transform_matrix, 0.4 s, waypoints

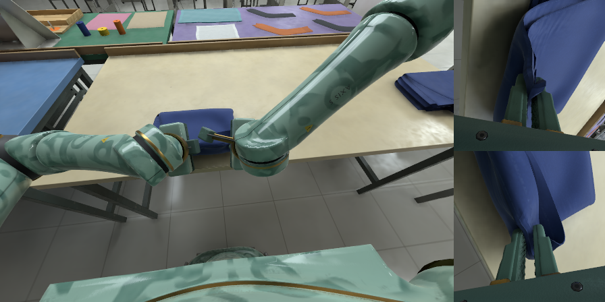R 453 -51 63, 61 12 -78, 79 -9 61, 11. L 454 72 61, 61 -10 -79, 79 8 60, 7. Base. Head -6 57. Camera 199 -7 419, 54 -5 -84, -10 -99 0
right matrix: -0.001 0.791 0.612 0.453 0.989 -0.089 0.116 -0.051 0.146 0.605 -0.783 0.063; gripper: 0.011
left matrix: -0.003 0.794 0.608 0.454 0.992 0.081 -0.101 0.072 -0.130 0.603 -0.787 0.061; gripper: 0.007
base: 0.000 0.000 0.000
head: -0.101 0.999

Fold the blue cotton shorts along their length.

right matrix: 0.002 0.827 0.563 0.474 0.989 -0.086 0.123 -0.051 0.150 0.556 -0.817 0.097; gripper: 0.002
left matrix: -0.002 0.834 0.551 0.476 0.992 0.073 -0.107 0.073 -0.129 0.546 -0.827 0.095; gripper: 0.004
